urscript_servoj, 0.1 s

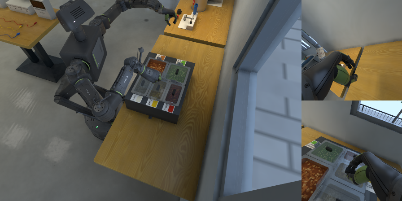R joints 95 49 -80 123 62 -80 95, 483 -116 216, 10 35 -93, 97 -23 2, 11, tips 15 34 124, 23 60 125, 6 60 125, -11 43 56, -22 42 51. L joints 96 70 -77 101 57 -73 59, 564 408 261, 28 -1 -96, -87 -42 -25, 24, tips 15 -27 124, 24 -67 125, 6 -67 125, -10 -41 66, -21 -39 60. Torso joints 315. Base. Camera 539 -830 1065, -6 54 -84, 99 11 -1
servoj([1.6525, 0.8564, -1.3915, 2.1392, 1.0818, -1.3915, 1.6607]) # right
rq_move(226) # right
set_thumb([0.015, 0.034, 0.124]) # right
set_index([0.023, 0.060, 0.125]) # right
set_middle([0.006, 0.060, 0.125]) # right
set_ring([-0.011, 0.043, 0.056]) # right
set_little([-0.022, 0.042, 0.051]) # right
servoj([1.6705, 1.2265, -1.3479, 1.7672, 0.9861, -1.2680, 1.0350]) # left
rq_move(191) # left
set_thumb([0.015, -0.027, 0.124]) # left
set_index([0.024, -0.067, 0.125]) # left
set_middle([0.006, -0.067, 0.125]) # left
set_ring([-0.010, -0.041, 0.066]) # left
set_little([-0.021, -0.039, 0.060]) # left
set_torso([0.315])
set_base([0.000, 0.000, 0.0000])

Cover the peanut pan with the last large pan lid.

servoj([1.6691, 0.6744, -1.3868, 2.0896, 1.0570, -1.4742, 1.7656]) # right
rq_move(255) # right
set_thumb([0.016, 0.050, 0.118]) # right
set_index([0.022, 0.053, 0.122]) # right
set_middle([0.006, 0.051, 0.121]) # right
set_ring([-0.010, 0.043, 0.056]) # right
set_little([-0.021, 0.042, 0.051]) # right
servoj([1.6702, 1.2273, -1.3478, 1.7677, 0.9867, -1.2673, 1.0350]) # left
set_thumb([0.016, -0.028, 0.124]) # left
set_index([0.024, -0.066, 0.125]) # left
set_middle([0.006, -0.066, 0.125]) # left
set_base([0.000, 0.000, 0.0002])
